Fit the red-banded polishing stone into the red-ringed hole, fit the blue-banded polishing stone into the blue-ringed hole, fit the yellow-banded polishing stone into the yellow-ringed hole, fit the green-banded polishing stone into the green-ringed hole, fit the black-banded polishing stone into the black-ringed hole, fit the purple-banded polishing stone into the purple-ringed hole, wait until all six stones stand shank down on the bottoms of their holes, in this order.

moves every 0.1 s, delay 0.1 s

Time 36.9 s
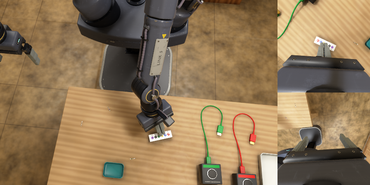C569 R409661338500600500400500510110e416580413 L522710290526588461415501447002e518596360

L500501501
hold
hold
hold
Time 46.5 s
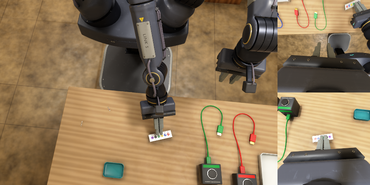C569 R520707290509576435401499485001e499606380 L568661322500600500402500522020e574580397

R499506501
R500506502
R500504502
R499502501
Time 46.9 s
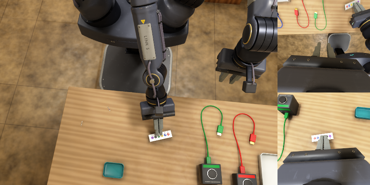C569 R520709290509576435401499485001e501607380 L568661322500600500402500522020e574580397

R499501501
R499502501
hold
R499501501
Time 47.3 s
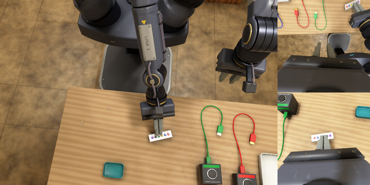C569 R520710290509576435401499485001e501608380 L568661322500600500402500522020e574580397

hold
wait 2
R499500501
R499500501499500499514
R499500501499500499507
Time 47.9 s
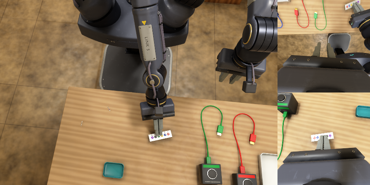C569 R520711290509576435401500485001e502609380 L568661322500600500402500522020e574580397

R500499501500500500500
hold
hold
hold
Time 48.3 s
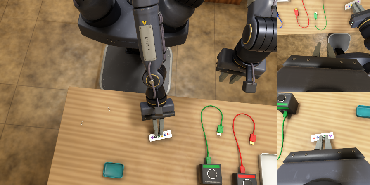C569 R520711290510576435401500485007e502609380 L568661322500600500402500522020e574580397

hold
hold
R499490501 L491502500500499500500
R496480502501501500500 L480506499501497500500
R484468507506506500500 L465512496503490499500
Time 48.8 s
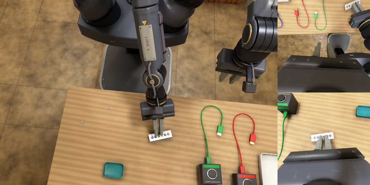C569 R520708290510576435401500485007e499606380 L566662321500600500402500521020e573580395

R470463514511512501513e444462491 L454515494506482499500
R457463519513515500500 L450516494508475500500
R449468523514516500500 L453515495509471501500
R444473526514515499500 L456514496509469501500
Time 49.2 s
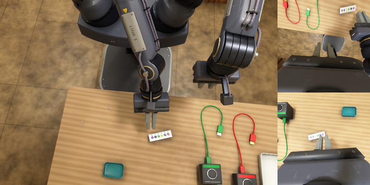C569 R507694295500584446400500502007e477591379 L548668319499600509400500493020e567581382

R442476527513514499500 L457514495509469502500
R440478527512513498500 L455514495509469504500
R439479528512513498500 L455514495508468505500
R439481528511512498500 L455514496507469506500
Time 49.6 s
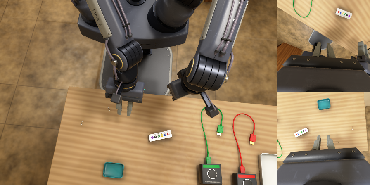C569 R484685305493592462402501520020e456582384 L530674316489597520413500452020e559584371

R439481528511511498500 L456514496507469506500
R439482528510511497500 L456514496506469507500
R438482528510512496500 L455514495506468508500
R439482528509511496500 L456514496504469509500
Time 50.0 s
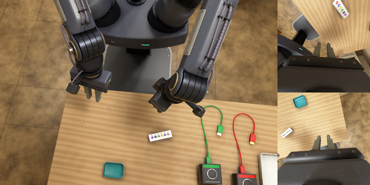C569 R459677316492597477406501535020e438578394 L512680314471594521442501418020e554587365

R440482527509511496500 L457514496503469509500
R439482528510511496500 L458514496502469510500
R440482527510511496500 L459514496501469510500
R443481526508510496500 L459514496500468511500
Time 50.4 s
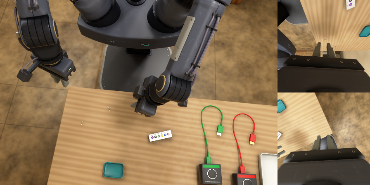C569 R434670327495599491413501549020e426578404 L494687312453588509483500402020e550588363

R447482524507509496500 L460513497499469511500
R454483521505507497500 L460513496498468511500
R464487517503504499500 L461513496497468510500
R477491512 L464513496496467509500
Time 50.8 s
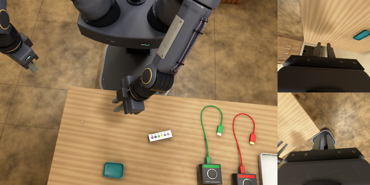C569 R414663335500600499419501559020e422578410 L477693309442580484527501404020e546590360

R486494507 L467514497494467509500
R494497504 L470513497493467508500e507537459
L473511496493467508500e488538463
R500499501500500500500 L471509497491467508500e463535472
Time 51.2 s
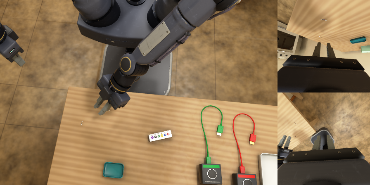C569 R408661338500600500419500559020e421578412 L464699308448571453567500426020e545602347

L472510497490467507500
L477510497490469505500
L481509497491471504500
L484510498492474503500
